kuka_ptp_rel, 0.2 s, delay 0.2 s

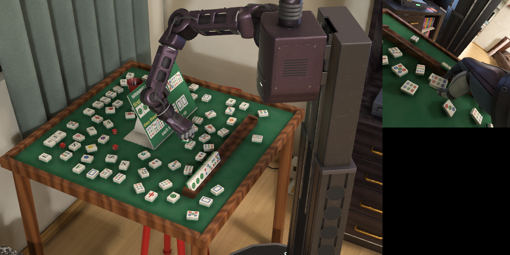R joints 76 39 -129 84 -58 65 63, 324 -209 97, -14 -17 -97, -85 53 3, 13, tips 13 20 105, 13 55 105, 5 37 56, -8 34 51, -17 33 46. Torso joints 772. Base. Camera 475 1558 1367, -8 -82 -57, -100 10 0

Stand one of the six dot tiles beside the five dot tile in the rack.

PTP_REL {A1 -3.58, A2 11.68, A3 1.76, A4 9.40, A5 2.64, A6 -13.03, A7 -4.73}
GRIP(0.0)
SET_middle({middle_x 0.0, middle_y 0.5, middle_z -1.0})
SET_ring({ring_x -0.5, ring_y 0.0, ring_z -1.1})
SET_torso({t1 -0.8})
